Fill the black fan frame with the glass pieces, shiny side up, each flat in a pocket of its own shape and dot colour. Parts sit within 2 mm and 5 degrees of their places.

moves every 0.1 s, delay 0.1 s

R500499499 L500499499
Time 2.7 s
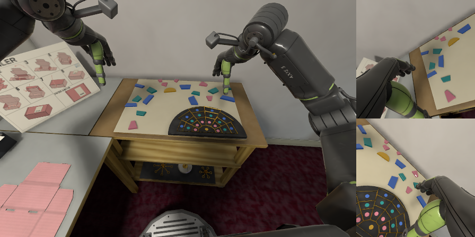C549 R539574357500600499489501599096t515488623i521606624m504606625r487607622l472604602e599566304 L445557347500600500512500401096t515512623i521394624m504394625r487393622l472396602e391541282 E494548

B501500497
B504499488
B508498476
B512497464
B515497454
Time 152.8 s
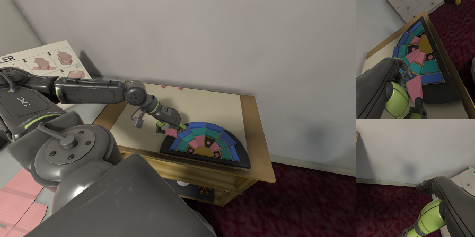C550 R625574283499600499569501572096t515488623i521606624m504606625r487607622l472604602e623566203 L495620331499600499400499494026t517481607i517424608m506455563r490458556l478458551e400555314 E544549

L541499513500473499500
L542499508500472500500
L544498500501472500500
L543498494501471500500e566504541
L540498485501468500500e576505537
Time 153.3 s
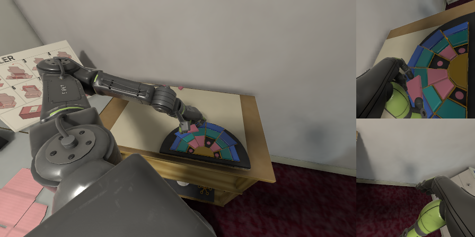C550 R625574283500600499569501572096t515488623i521606624m504606625r487607622l472604602e623566203 L520620335500600499418499443026t517481607i517424608m506455563r490458556l478458551e429558340 E544549

L533498479501468500500
L522500477500472499500
L511504481500479500500
L506508489500486500500
L505510496500492500500
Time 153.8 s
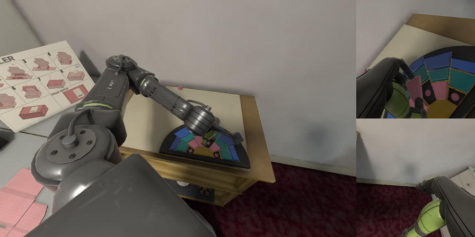C550 R625574283499600499569501572096t515488623i521606624m504606625r487607622l472604602e622566202 L533621326500600500454500411026t517481607i517424608m506455563r490458556l478458551e460564348 E544549

L503507499
hold
hold
hold
L498503499501499501500
L498507498
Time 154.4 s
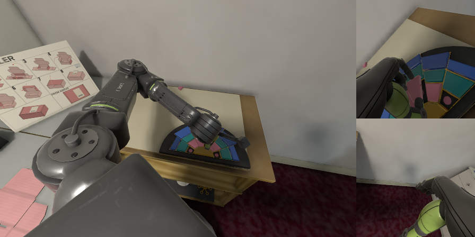C550 R625574283499600499569501572096t515488623i521606624m504606625r487607622l472604602e623566202 L534624325500600500458500409026t517481607i517424608m506455563r490458556l478458551e463566348 E544549

L499508498
L499506500
L499504500
Lt500496499i500506499
Lt500499500i500502500
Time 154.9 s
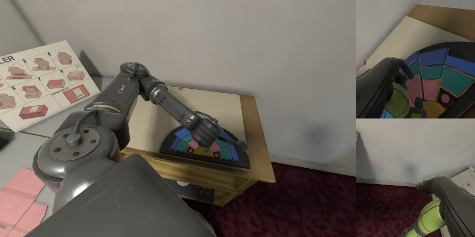C550 R625574283499600499569501572096t515488623i521606624m504606625r487607622l472604602e623566202 L534628325499600501459501409026t517481607i517424608m506455563r490458556l478458551e463567348 E544549

Lt499501500i500499500
Lt499503501i500497500
Lt500503501m500500501
Lm500501505r500501504l500500503
Lt500501500m500502507l501502505
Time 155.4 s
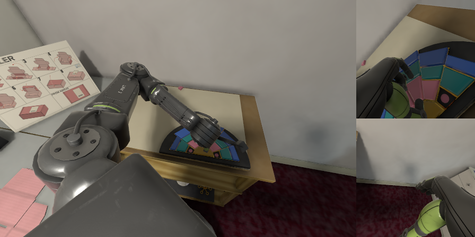C550 R625574283499600499569501572096t515488623i521606624m504606625r487607622l472604602e623566202 L534628325499600501459501409030t516484608i517422608m506455563r490458556l478458551e463568348 E544549

L500495499i499500500m500501507r500503504l501503504
L499490500500499500500m500500506r500501505l501502504
L499485502l500501504
L497482506500498500500t499503504i499495507r500499503l500500503
L495481515500495500500t499507512i499488517r500500502e490486501
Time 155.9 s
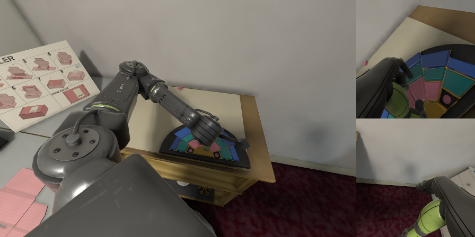C550 R625574283499600499569501572096t515488623i521606624m504606625r487607622l472604602e623566202 L533623326500600501460501408031t516485608i516421609m506457573r490460564l479461558e462565348 E544549

L492482525500491500500t500511516
L488485538499487500500t500508511m500500501r500500501
L485489549499483500500t501504504
L483494558500481500500
L482497561500480500500t501501500e479493497
